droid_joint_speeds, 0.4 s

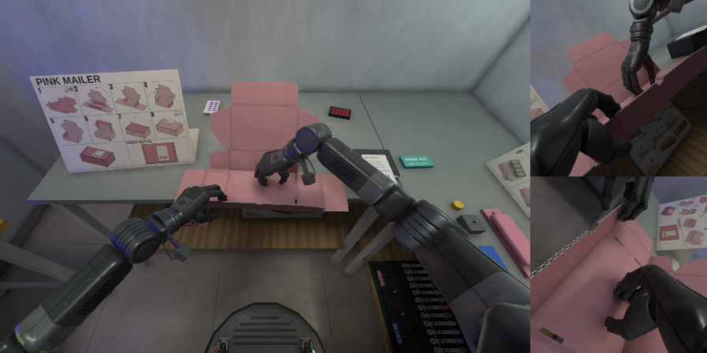R joints 51 18 -53 76 68 -69 -53, 514 -25 800, 15 -5 -99, 1 100 -5, 36, tips 15 21 125, 21 72 126, 4 72 126, -13 73 122, -27 75 109. L joints -3 41 -22 122 33 -29 13, 405 134 827, 34 -39 -85, -79 37 -49, 35, tips 15 -22 124, 23 -73 125, 6 -72 125, -10 -40 66, -22 -39 60. Torso joints 295. Base. Head 0 50. Camera 85 1 1378, 61 0 -79, 0 -100 0

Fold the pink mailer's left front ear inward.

[0.00, 0.00, 0.00, 0.00, 0.00, 0.00, 0.00, 0.62, 0.000, 0.000, 0.000, 0.000, 0.000, 0.000, 0.000, 0.000, 0.000, 0.000, 0.000, 0.000, 0.000, 0.000, 0.000, 0.06, 0.31, -0.02, -0.14, 0.57, 0.12, 0.00, 0.63, 0.000, 0.000, 0.000, 0.000, 0.000, 0.000, 0.000, 0.000, 0.000, 0.000, 0.000, 0.000, 0.000, 0.000, 0.000, 0.001, 0.000, 0.000, 0.000, 0.00, 0.00]
